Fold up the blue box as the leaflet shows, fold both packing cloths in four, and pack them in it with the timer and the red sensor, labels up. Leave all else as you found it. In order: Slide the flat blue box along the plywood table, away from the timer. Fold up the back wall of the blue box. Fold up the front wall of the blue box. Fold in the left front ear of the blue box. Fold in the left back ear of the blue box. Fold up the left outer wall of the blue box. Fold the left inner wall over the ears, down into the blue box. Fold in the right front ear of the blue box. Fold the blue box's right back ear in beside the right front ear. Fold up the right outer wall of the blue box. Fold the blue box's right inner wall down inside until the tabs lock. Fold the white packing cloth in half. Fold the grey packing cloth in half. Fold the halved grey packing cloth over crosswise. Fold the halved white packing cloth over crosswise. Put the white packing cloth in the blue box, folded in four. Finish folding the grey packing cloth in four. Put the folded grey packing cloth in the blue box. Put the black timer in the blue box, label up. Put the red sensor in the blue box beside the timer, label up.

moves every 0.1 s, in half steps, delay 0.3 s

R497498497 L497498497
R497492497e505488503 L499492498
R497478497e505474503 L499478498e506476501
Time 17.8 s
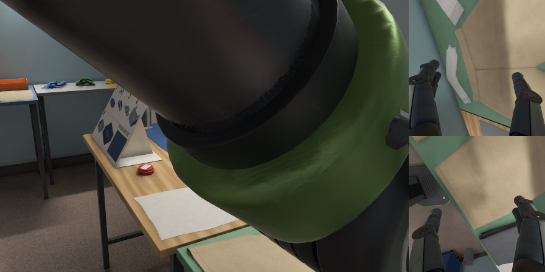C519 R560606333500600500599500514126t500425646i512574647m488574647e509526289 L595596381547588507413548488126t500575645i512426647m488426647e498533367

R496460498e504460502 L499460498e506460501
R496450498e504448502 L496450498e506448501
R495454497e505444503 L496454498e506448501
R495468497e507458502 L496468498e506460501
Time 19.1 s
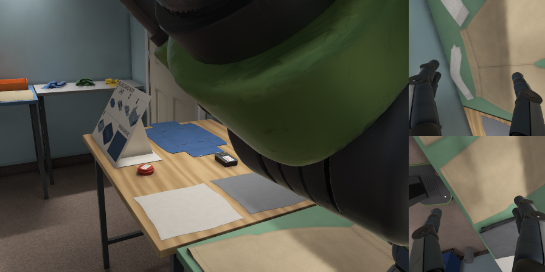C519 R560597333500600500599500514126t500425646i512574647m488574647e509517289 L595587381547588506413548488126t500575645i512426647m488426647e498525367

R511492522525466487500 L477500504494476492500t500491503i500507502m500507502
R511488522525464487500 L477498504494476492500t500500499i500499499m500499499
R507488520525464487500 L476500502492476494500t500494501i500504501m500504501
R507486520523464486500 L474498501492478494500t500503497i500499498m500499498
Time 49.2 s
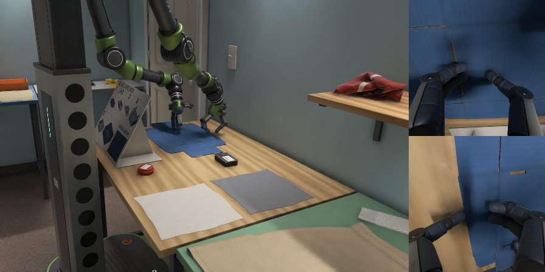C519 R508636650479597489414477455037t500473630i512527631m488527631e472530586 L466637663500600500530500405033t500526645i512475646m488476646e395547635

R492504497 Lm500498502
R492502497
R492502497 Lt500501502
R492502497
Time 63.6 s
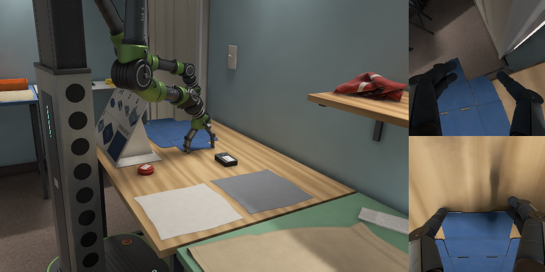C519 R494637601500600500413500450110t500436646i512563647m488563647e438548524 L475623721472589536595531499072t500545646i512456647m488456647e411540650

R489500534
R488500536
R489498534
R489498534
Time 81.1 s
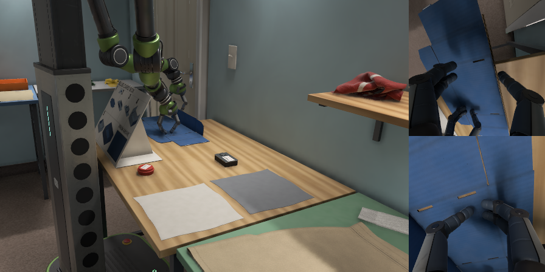C519 R456637655500600500404500473013t500486643i512516644m488517644e443541574 L456622707479598499597521510073t500547646i512456647m488456647e394546642

Rt500494502i500505502m500504502 L474508485
L474510485
Rt500494503 L475512486501500498500t500495500
L477514485
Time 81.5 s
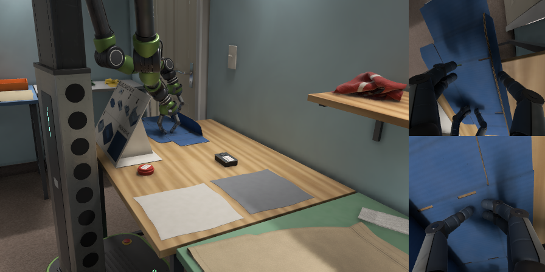C519 R456637655500600500404500473014t500485643i512516644m488517644e443541574 L452622704481598498598519510073t500547646i512456647m488456647e391547638

L478516486501500498500
Rt500493502 L478518486
L477520487
L481520488
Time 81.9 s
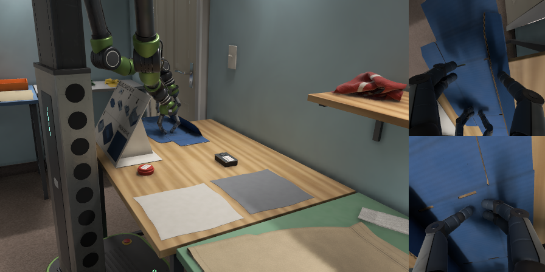C519 R456637656500600500404500473015t500485643i512516644m488517645e443541574 L448624702482598499598518510073t500546646i512456647m488456647e388548635

L486516492t500494500
hold
L490512493498502503500t500493500
hold
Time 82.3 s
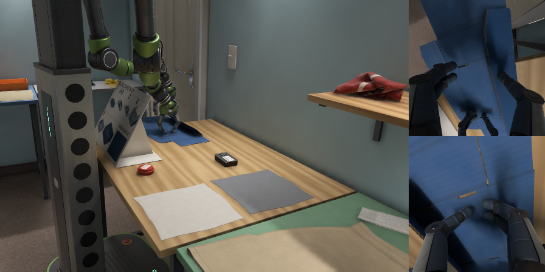C519 R456637656500600501404500473016t500484643i512516644m488517645e443541574 L446626701484599499598516511074t500547645i512456647m488456647e386548633

Lt500492500
hold
hold
L501498498498500509500t500491500
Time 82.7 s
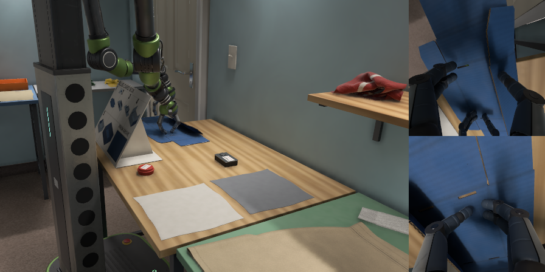C519 R456637655500600500404500473016t500484643i512516644m488518645e443541574 L445627701485599499598515510074t500547645i512456647m488456647e386548633

L509488502
L517478508497502510500t500491500
L524472511498502509500
L528472516
L529474518t500497501
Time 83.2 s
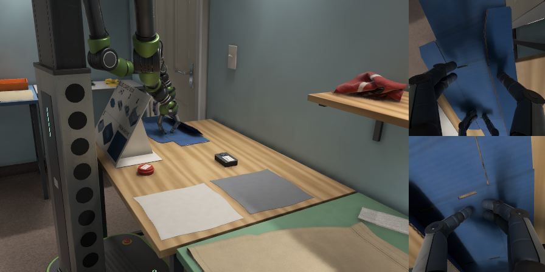C519 R456637655500600500404500473016t500484643i512516644m488518645e443541574 L446626701482598499598518511070t500544645i512456647m488456647e387548635

L530474520500504500500t500499501
L530474523501508498500t500500501
L530474526501514498500t500501500
L526474525500516497500t500501500
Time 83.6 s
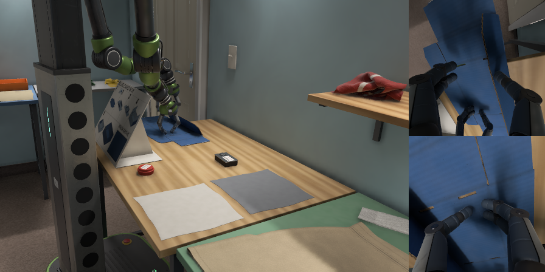C519 R456637655500600500404500473016t500484643i512516644m488518645e443541574 L451621704479598498597521510067t500540646i512456647m488456647e391547639

L517476521500518497500t500502500
L507476518500518497500
L500478513500518500500t500503499
L497478510500520500500
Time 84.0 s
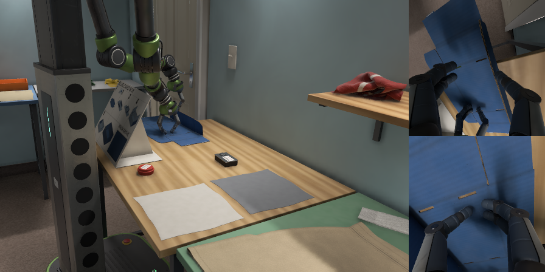C519 R456637656500600500404500473016t500484643i512516644m488518645e443541574 L456617709481598500598519501069t500542646i512456647m488456647e395546643

L495480506500520500500
L495482506500518500500
L496486505500512500500
hold
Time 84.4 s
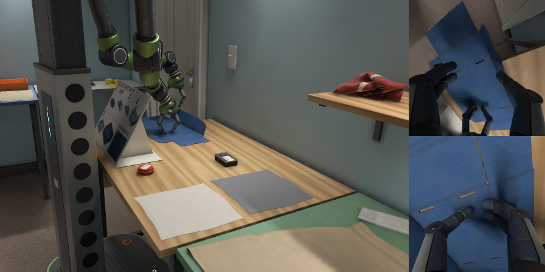C519 R456637655500600500404500473016t500484643i512516644m488518645e443541574 L456613711481598502598519491072t500545645i512456647m488456647e395545645

hold
hold
R501500496 L476498515506514502500
R498488499 L451496528512528501500i500499500m500499500
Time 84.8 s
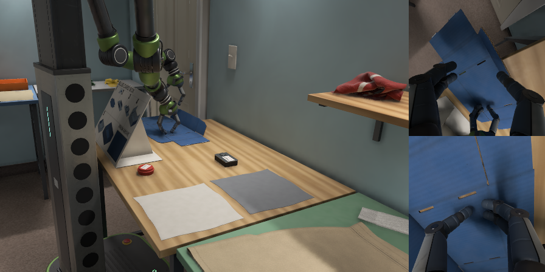C519 R456637655500600500404500473016t500484643i512516644m488518645e443541574 L455611712481598503597519484072t500545645i512456647m488456647e395545645

R502486501502500501500 L432494539516538502500
R507486508504500501500 L429492536516542502500
R521492511508500503500t500499501i500501501 L432492533516542502500
R532494517508500503500 L436494527514544501500t500501500i500499500m500499500
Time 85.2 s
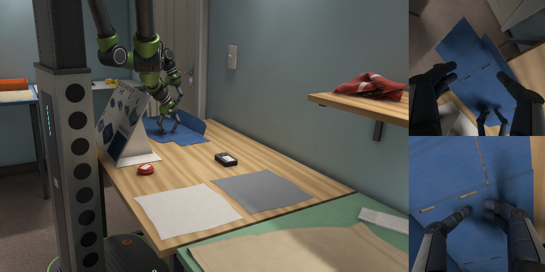C519 R456636656500600500404500473024t500479645i512520646m488520646e443542573 L449611716482598510594521474073t500545645i512456647m488456647e393546644

R543498523508500503500m500501500 L441496525514544501500
R549498528508500503500 L446498521513544500500
R554500529508500503500 L450500519513542500500
R554498529508500503500 L455500516511542499500t500501500i500499500m500499500
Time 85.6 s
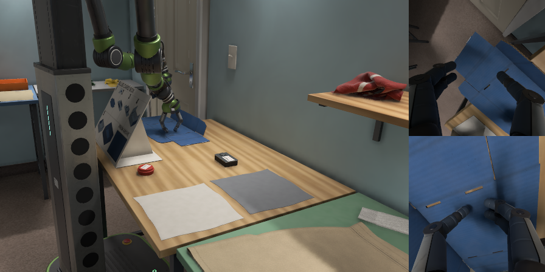C519 R460635659498600504404499473026t500478646i512521647m488520646e445541574 L438610722486596524585524452074t500546645i512455647m488455647e389547642

R550498526508500503500 L460498512511542499500
R544498521509500505500 L465500506511544496500
R535498517509500505500 L472500504511544496500
R524502508508500503500 L476498502509544495500t500501500i500499500m500499500
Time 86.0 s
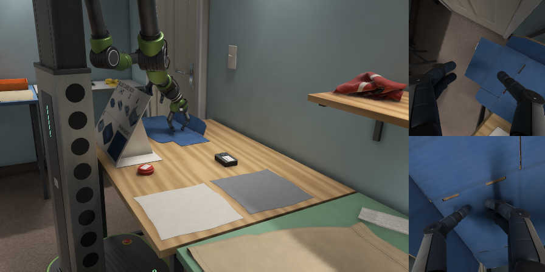C519 R469635664496600508404498473026t500478646i512521647m488521646e449539578 L430610726494594533570527434075t500547645i512454647m488455647e386548640

R512514504 L482498501509542495500
R506526499 L487498497510542493500
R501524498 L491498495509542492500
L495498494509544492500t500501500m500499500
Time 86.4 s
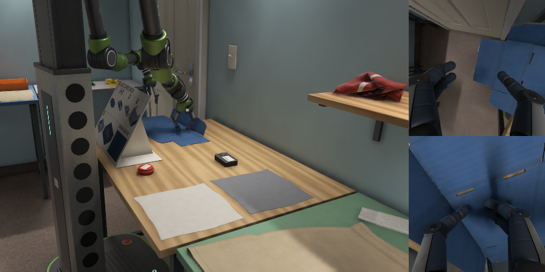C519 R474636667493599512404497473026t500478645i512521647m488521646e451538580 L426610727508592539550530419076t500547645i512454647m488454647e384548638

Rt500498500 L500498493509544492500
Rt500498501 L506498492510542490500
L509496492509542489500
L512494491510542487500i500499500
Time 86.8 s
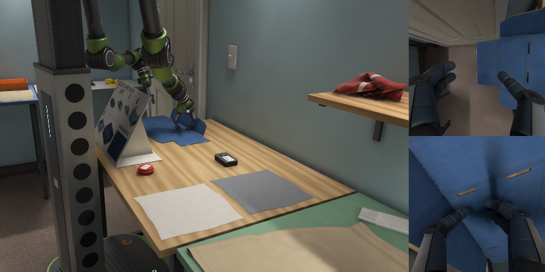C519 R474636667494599512404497473025t500479644i512522646m488521646e452537582 L425609725523589540529533410077t500548645i512454647m488453647e383548637

Rt500497502 L516492489510542487500
Rt500496502 L520490487511542489500
Ri500498502 L521490486511542489500
L522490484511542489500t500501500i500499500m500499500
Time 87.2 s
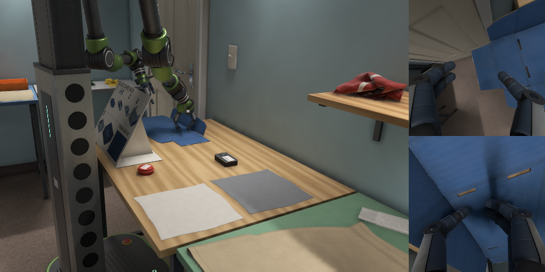C519 R474636667494599512404497473025t500479645i512522646m488521646e451537582 L427609724537585538512536408078t500548645i512453647m488453647e382548637

Rt500495502 L521492483510542487500
Ri500498502 L520494480509542489500
Rt500495502 L516500479509542489500
L513504477509542492500t500501500i500499500m500499500
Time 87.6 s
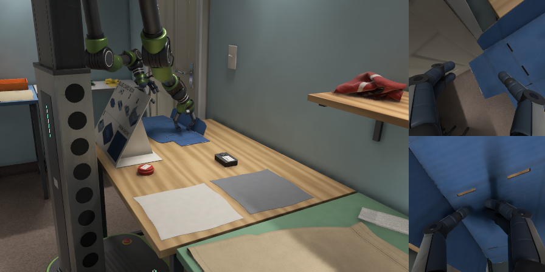C519 R474636667494599512404497473025t500479645i512522646m488521646e451537582 L431607721554578531489543410079t500549645i512453647m488453647e382548636

L509508475508544493500
Rt500495502 L505512471506544495500
L503516467504544495500
Rt500494502 L497520465504544495500i500499500m500499500
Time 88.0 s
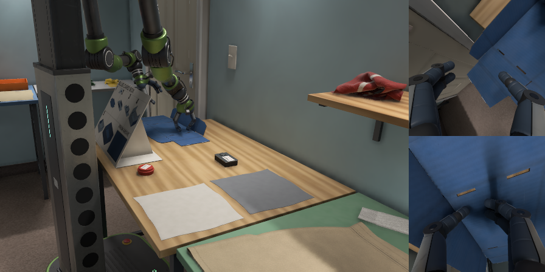C519 R474636667494599512404497473025t500479645i512521646m488521646e451537582 L433607717563575522472548417080t500549645i512452647m488452647e382548637

L492522464502546497500
L489526461501546498500
Rt500494503 L485528461498544499500
Ri500499502 L482530458496544499500t500501500i500499500m500499500
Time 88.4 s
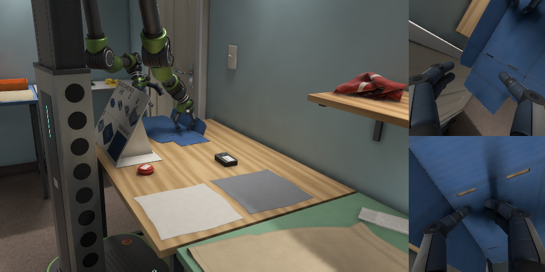C519 R474636667494599512404497473026t500478645i512521646m488521646e451537582 L433610711569572506453551428081t500549645i512452647m488452647e382548638

L477530457496544499500
Rt500493502 L477528457496546499500
L473528456493544500500
L472528458493544500500m500499500
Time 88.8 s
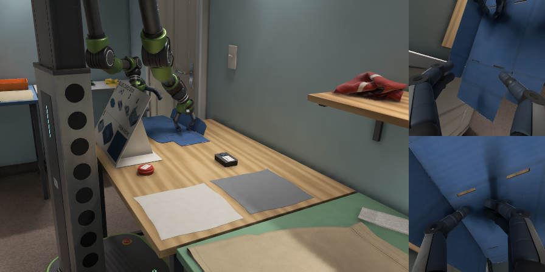C519 R474636667494599512404497473025t500479646i512521647m488521646e451537582 L429615702569571484434551444082t500550645i512451647m488451647e382548640

Rt500493502 L467526457490544500500
L467524457490544500500
L464522458488544499500
L465520460488542499500
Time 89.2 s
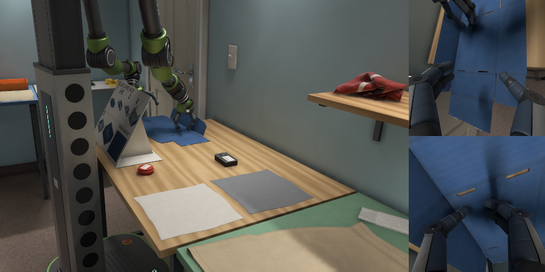C519 R474636667494599512404497473025t500478646i512521647m488521646e451537582 L425619695563570467424550459082t500550645i512451647m488451647e383547641

Rt500492501i500500501 L474526468490530500500
L489534474494516505500
L499540482495504509500
L504542485497500510500
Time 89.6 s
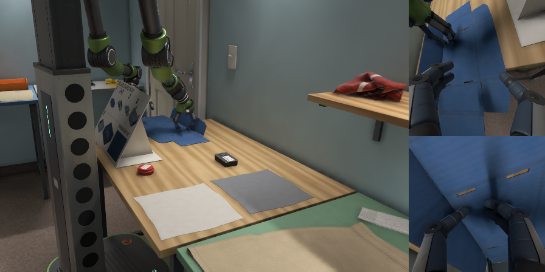C519 R474636667494599512404497473026t500478646i512521647m488521646e451537582 L418623688554566448416549475082t500550645i512451647m488450647e384547644

Rt500493502 L503542490498500509500
Ri500501502 L503544492500500507500
Rt500493503 L502544497
L502542497
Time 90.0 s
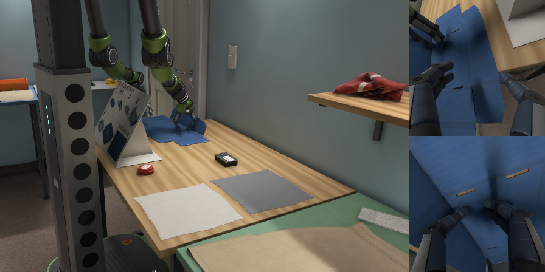C519 R474636667494599512404497473026t500478645i512520646m488521646e451537582 L418630685550567445414544476082t500550645i512451647m488450647e385546646

L503530500
Ri500501502
hold
hold
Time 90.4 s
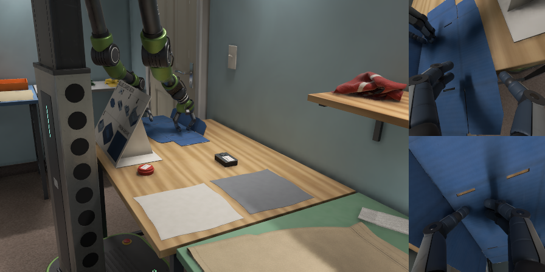C519 R474636667494599512404497473026t500478645i512521646m488521646e451537582 L418637684548568445413542476082t500550645i512451647m488450647e386545650

Rt500492502
hold
Rt500491502 L508500503
Ri500502501 L518500509
Ri500502502 L525500514
Rt500491503 L525502514
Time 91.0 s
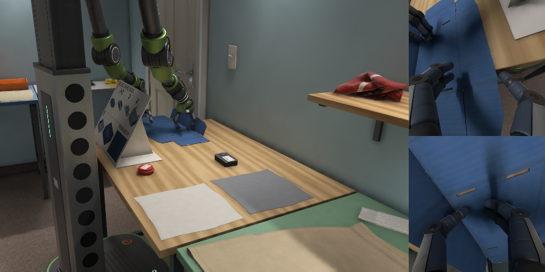C519 R474636667494599512404497473026t500478645i512521646m488521646e451537582 L418637684548568445413542476082t500550645i512451647m488450647e386545650

L520498510
L512490504t500499501
L508480503t500497501
L503474500
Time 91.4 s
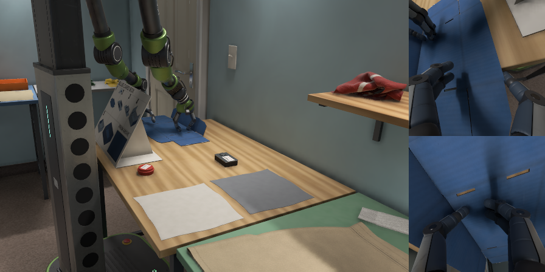C519 R474636667494599512404498473026t500478646i512521646m488521646e451537582 L422637686548568445413542476086t500553645i512451647m488450647e388544653

Ri500503501 L504472498500500497500t500495501
Rt500492502 L504472498t500494501
Ri500504502 L507472498501500496500
L507470500t500494500
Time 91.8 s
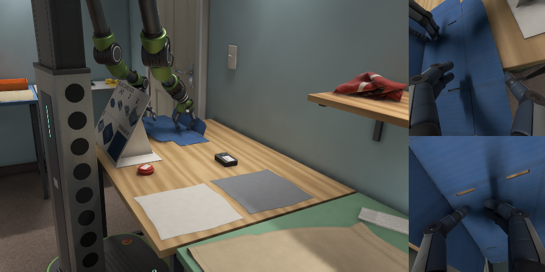C519 R474636668494599512404498473026t500477646i512520647m488521646e451537582 L422634687548568445413542476087t500554645i512451647m488450647e387545651

L510470497502498497500t500493500
Rt500493502 L511470499
L511474499504498498500t500500499
L513476500t500503500
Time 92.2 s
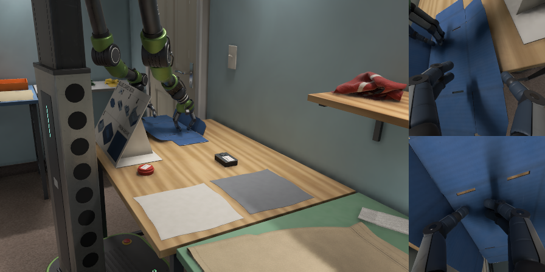C519 R474636668494599513404498474027t500477646i512520646m488521646e451537582 L423629687550568446414544476082t500550646i512451647m488450647e386546647

Ri500505502 L513476503504498501500
L515476504504498501500t500502500
Rt500494502 L513482503504498501500
L510490500
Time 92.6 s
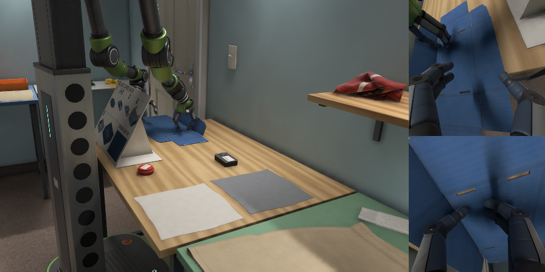C519 R474636668494599513404498474027t500477646i512520646m488521646e451537582 L425625687551569448414545476082t500550646i512451647m488450647e386547644

hold
Ri500505502
hold
hold
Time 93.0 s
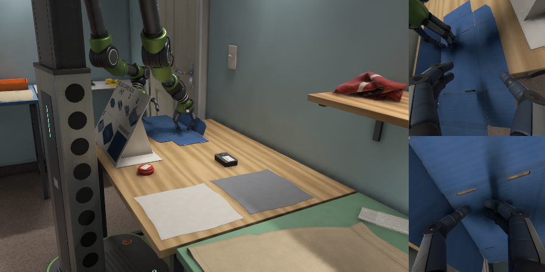C519 R474636668494599513404498474027t500477646i512521646m488521646e451537582 L427622687551570450414545476083t500551645i512451647m488450647e386547643

R499508492t500498501i500502501m500499500 L493504500499500502500
R498498493t500499500i500501500m500501500 L484506498496500502500
R496492495500500503500t500505498i500497499m500497499 L478510499496502502500
R494488498504500505500t500510497i500493498m500494498 L478512496496502502500
R491488505508500506500t500514495i500489497m500490497 L479512494496502502500
R487490510510500507500t500511496 L482514494495502504500
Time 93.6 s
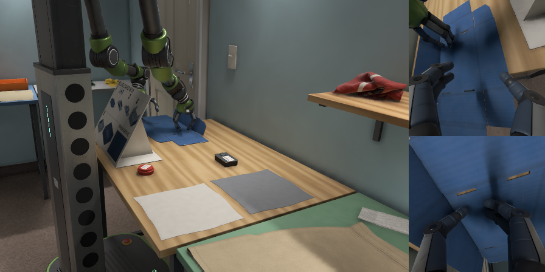C519 R474636668494599512404497473027t500477646i512521646m488521646e451538581 L425623687551570449414545475083t500551645i512451647m488450647e385547644

R482496517511500509500t500494503i500504502m500503502 L486516495496502502500
R479498521511502509500t500491504i500506503m500505503 L492518497
R475500526511502509500 L495520496
R475498526511502509500t500498501m500501501 L495520496
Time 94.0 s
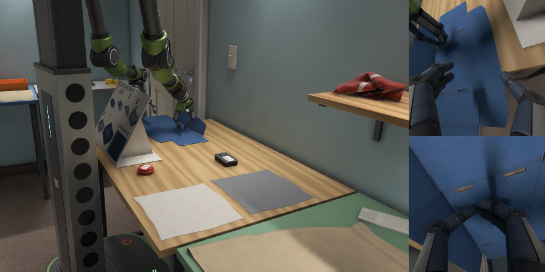C519 R472634669490598516404495473004t500491641i512511644m488512644e451539579 L422626687549569446413543475083t500551645i512451647m488450647e385546646

R475498523511500509500 L495522496
R477498520513500510500i500499500 L496522495500500500500
R482498514513500510500t500501500m500499500 L498524496
R487500510511502509500 L498522496
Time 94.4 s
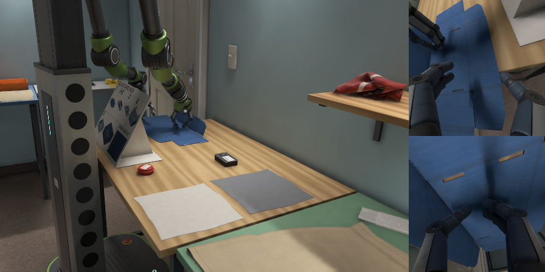C519 R468634674486596522404492474019t500482645i512517647m488517647e451537581 L421629687549568445413542475083t500551645i512451647m488450647e386546647

R493506502508502506500 L498522499
R497514500 L501522498
R498524499 L503522500
R500530497 L507520500
